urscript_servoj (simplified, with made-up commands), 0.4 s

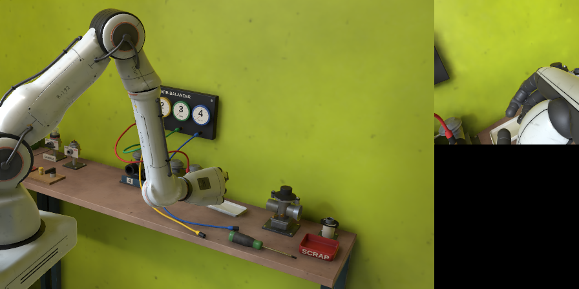R joints 43 39 129 -7 -74 85, 610 -292 111, 80 28 -53, 46 -86 23, 11, tips 24 43 155, 25 90 157, 9 62 105, -14 58 94, -30 56 85. Torso joints 576. Base. Camera -766 -673 724, 92 23 -32, 27 -96 7
servoj([0.7556, 0.6806, 2.2482, -0.1270, -1.2892, 1.4763])
rq_move(234)
set_thumb([0.024, 0.043, 0.155])
set_index([0.025, 0.090, 0.157])
set_middle([0.009, 0.062, 0.105])
set_ring([-0.014, 0.058, 0.094])
set_little([-0.030, 0.056, 0.085])
set_torso([0.576])
set_base([0.000, 0.000, 0.0000])

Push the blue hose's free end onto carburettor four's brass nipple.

servoj([0.8453, 0.5949, 2.1816, -0.4863, -0.9766, 1.2999])
rq_move(235)
set_thumb([0.024, 0.044, 0.155])
set_index([0.025, 0.090, 0.156])
set_middle([0.008, 0.061, 0.106])
set_little([-0.031, 0.056, 0.084])
set_base([0.000, 0.000, -0.0002])
